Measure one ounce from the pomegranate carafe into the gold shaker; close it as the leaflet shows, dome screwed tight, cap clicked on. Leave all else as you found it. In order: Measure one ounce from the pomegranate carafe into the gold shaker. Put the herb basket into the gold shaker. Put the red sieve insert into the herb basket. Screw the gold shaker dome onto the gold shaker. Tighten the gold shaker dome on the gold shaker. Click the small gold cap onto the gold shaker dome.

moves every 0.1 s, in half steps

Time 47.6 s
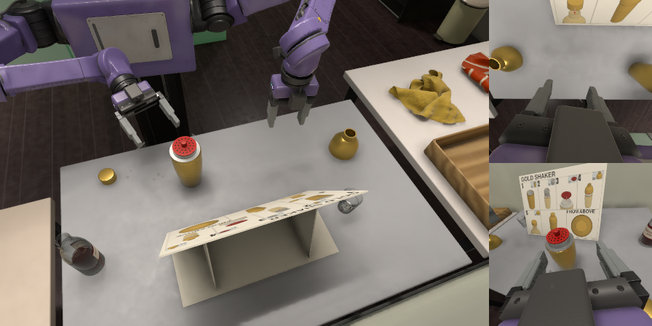C556 R453650370561533428424500435094e346615371 L532644379499600499401499484066e548596462

R524572530497498497500 L641532538502496499500e527564544
R513558519 L641534538
R507540511 L639536538501496498500
R503520505 L633540536
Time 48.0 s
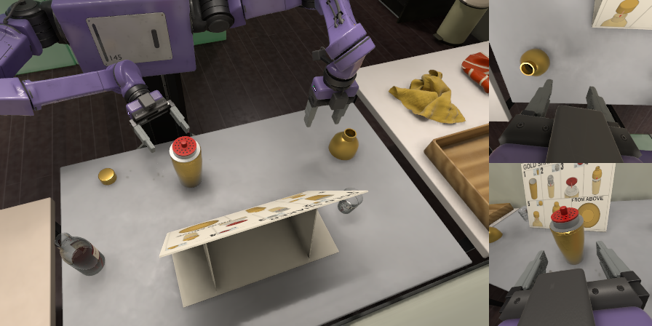C556 R456661374562531428424500434094e354623369 L556650386499600500402499482066e552607469

R501508502500498500500 L624542533501496498500
L605540527
L584536521
R498500499 L558528515
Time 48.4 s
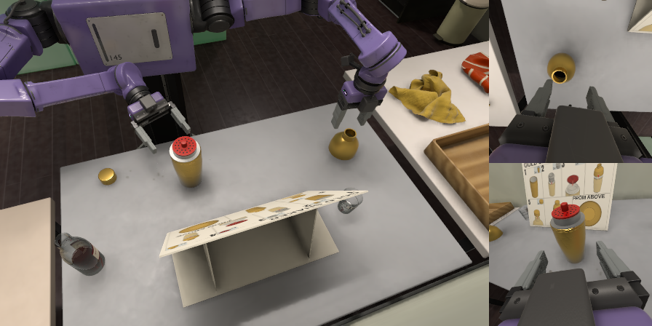C556 R457662375563531429425500434094e354623369 L576657391499600500402499480066e553612471

L537520509
L519510506501498498500
hold
L502500501
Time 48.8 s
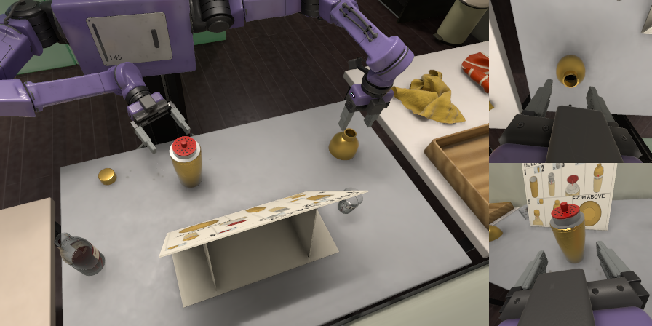C556 R457662375563531429425500434094e354623369 L581660392499600500402499479066e553613471

hold
hold
R504500495 L500506500
R510502486 L498514499
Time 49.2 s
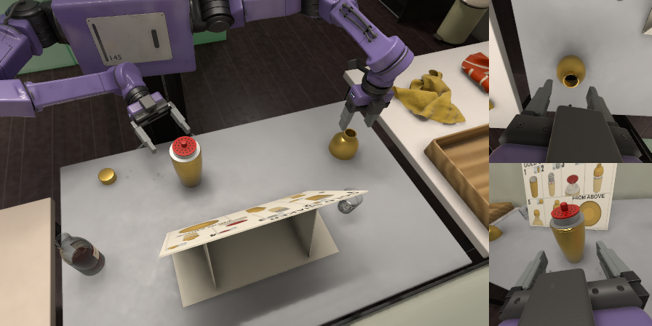C556 R457662375563531429425500434094e354623369 L581660392500600500402500479066e553613471

R525506472 L498530499
R535510458 L499542498
R544512451 L501550498
R545512449 L500548500
